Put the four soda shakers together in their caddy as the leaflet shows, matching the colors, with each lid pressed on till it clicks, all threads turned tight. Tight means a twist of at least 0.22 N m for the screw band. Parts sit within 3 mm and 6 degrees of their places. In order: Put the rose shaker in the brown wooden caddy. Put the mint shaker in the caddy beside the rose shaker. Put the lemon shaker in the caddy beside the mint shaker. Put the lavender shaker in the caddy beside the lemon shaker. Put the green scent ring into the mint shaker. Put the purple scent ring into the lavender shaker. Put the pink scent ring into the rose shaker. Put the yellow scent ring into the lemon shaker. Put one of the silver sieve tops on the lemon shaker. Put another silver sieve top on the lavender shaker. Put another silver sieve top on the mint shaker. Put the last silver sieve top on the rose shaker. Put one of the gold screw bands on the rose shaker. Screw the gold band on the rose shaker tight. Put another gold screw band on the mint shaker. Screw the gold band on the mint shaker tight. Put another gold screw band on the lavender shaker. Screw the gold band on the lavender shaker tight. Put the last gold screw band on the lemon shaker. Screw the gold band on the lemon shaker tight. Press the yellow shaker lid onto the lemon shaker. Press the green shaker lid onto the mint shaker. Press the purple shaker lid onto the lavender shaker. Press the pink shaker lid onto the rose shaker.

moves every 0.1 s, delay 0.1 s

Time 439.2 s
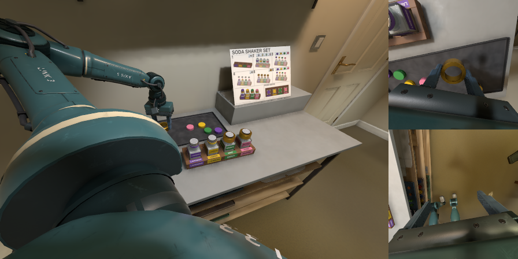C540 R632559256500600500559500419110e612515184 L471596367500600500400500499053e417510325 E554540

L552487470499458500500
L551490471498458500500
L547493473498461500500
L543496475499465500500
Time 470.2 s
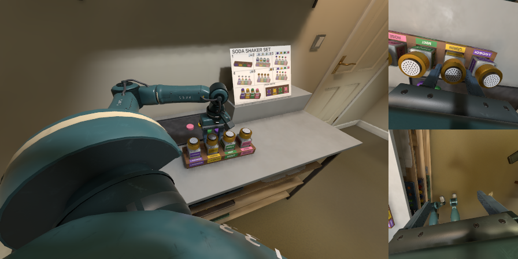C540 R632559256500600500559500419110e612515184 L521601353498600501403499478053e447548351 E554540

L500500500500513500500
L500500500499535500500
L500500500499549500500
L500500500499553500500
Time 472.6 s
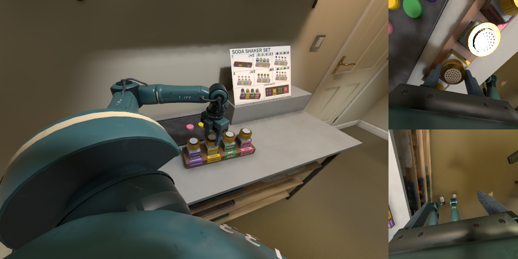C540 R632559256500600500559500419110e612515184 L521602353499600499547500412053e447547351 E554540

hold
L500500500501505500500
hold
hold
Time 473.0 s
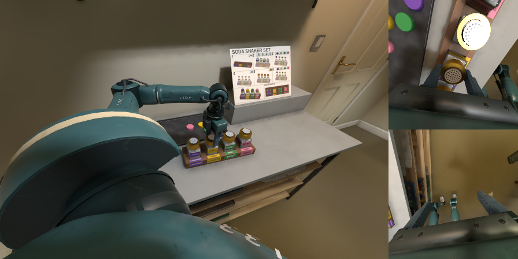C540 R632559256500600500559500419110e612515184 L521602353498600500539501408052e447547351 E554540

L500500500500503500512
hold
hold
hold
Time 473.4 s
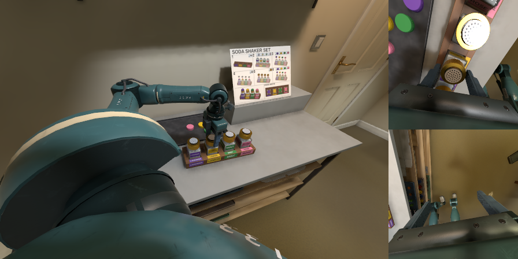C540 R632559256500600500559500419110e612515184 L521602353498600500538501407064e447547351 E554540

L500500500
hold
hold
L500491500500488500500
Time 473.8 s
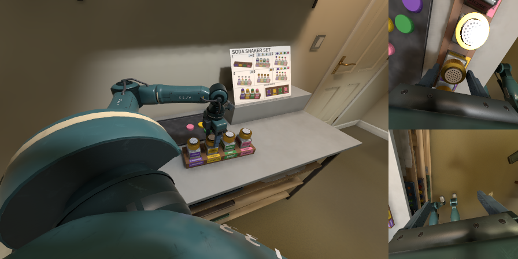C540 R632559256500600500559500419110e612515184 L521602353498600500537501407064e447547351 E554540

L500482501500476500495
L499476508501471500500
L498476518501471500500
L496486532500471500500
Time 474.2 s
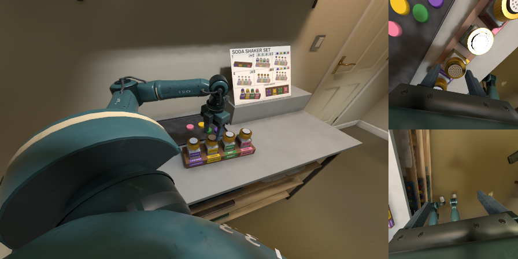C540 R632559256500600500559500419110e612515184 L520593357499600501571502429059e447545352 E554540

L494499543500471500500
L494510546500472500500
L494517545500472499500
L494522544501471499500
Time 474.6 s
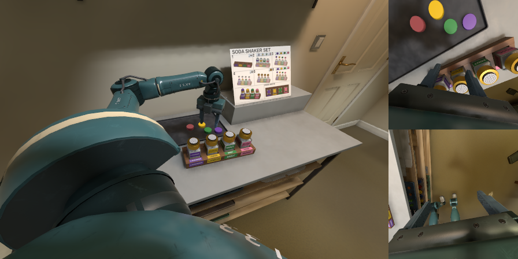C540 R632559256500600500559500419110e612515184 L518596376499600499594501467059e448546352 E554540

L494525543501471500500
L495526541501471500500
L495527541501472500500
L495528540501473500500
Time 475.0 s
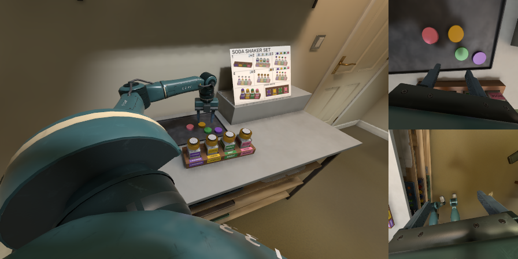C540 R632559256500600500559500419110e612515184 L515607395499600500599501511059e454550353 E554540

L495527538501476500500
L496522531501486500500
L498515522
L499508512
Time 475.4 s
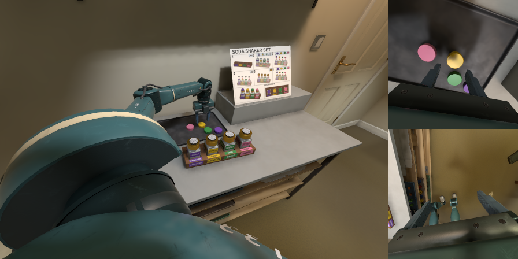C540 R632559256500600500559500419110e612515184 L513617408499600499594501534059e463554354 E554540

hold
hold
hold
L500509500
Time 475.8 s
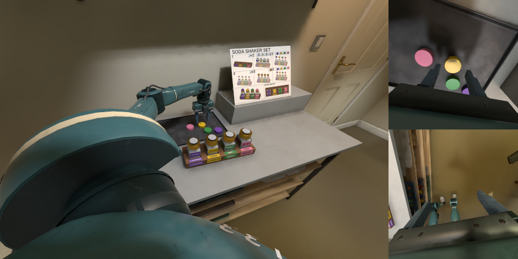C540 R632559256500600500559500419110e612515184 L513617409499600500594501533059e464554354 E554540

L499518500500500499500
L500519500
L500514500
L500507500
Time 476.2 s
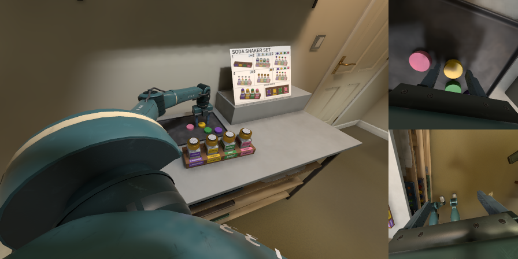C540 R632559256500600500559500419110e612515184 L513624409500600500594500533059e465557354 E554540

hold
hold
L500500500
L500500500500500500472
hold
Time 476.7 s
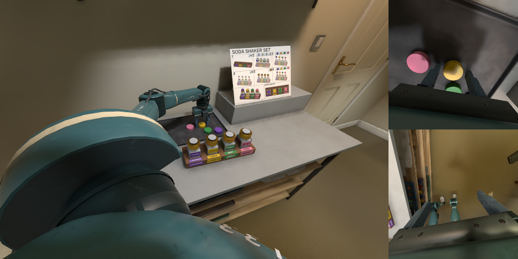C540 R632559256500600500559500419110e612515184 L513625409500600500594500533057e465557354 E554540

hold
hold
hold
hold
L500498500500500500490
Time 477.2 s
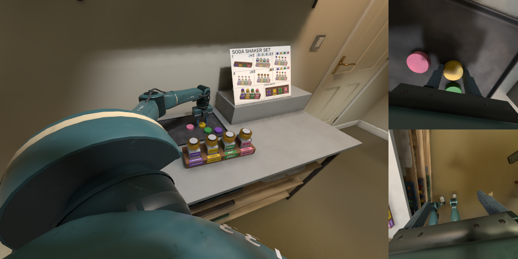C540 R632559256500600500559500419110e612515184 L513625409500600500594500533045e465557354 E554540

L500489500500500500490
L500479499500499500490
L500468492e486483501
L501461481500497500500e479482500
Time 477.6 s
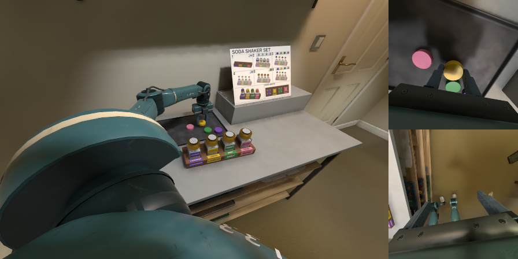C540 R632559256500600500559500419110e612515184 L513616408500600500594499534045e461553354 E554540

L500463469499489500500
L501470459499480500500
L501474453499476500500
L501476451498475500500
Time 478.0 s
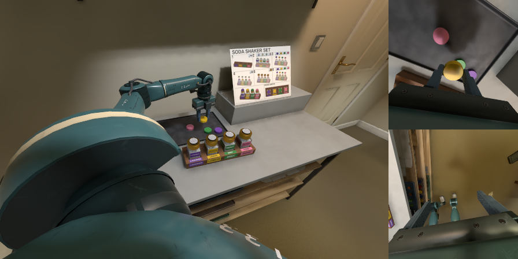C540 R632559256500600500559500419110e612515184 L514602391501600501582499557045e449547352 E554540

L501478450498475501500
L501479449499475501500
L502483449499475500500
L502488450499476500500
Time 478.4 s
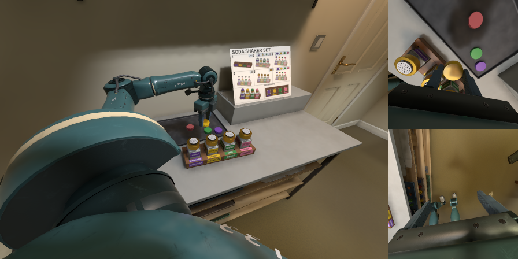C540 R632559256500600500559500419110e612515184 L514592369500600501556499583045e442544350 E554540

L501497459499482500500
L501503471498489500500
L501504485498494500500
hold
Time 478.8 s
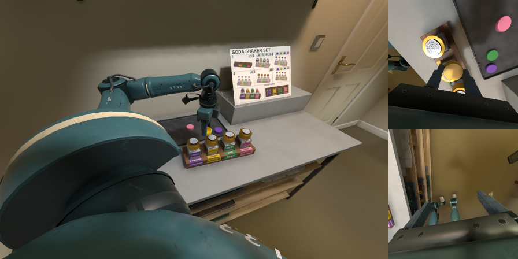C540 R632559256500600500559500419110e612515184 L514592356500600500538500592045e440544349 E554540

L500501499500500500500
hold
L501500500500500499500
L507501498498500494500
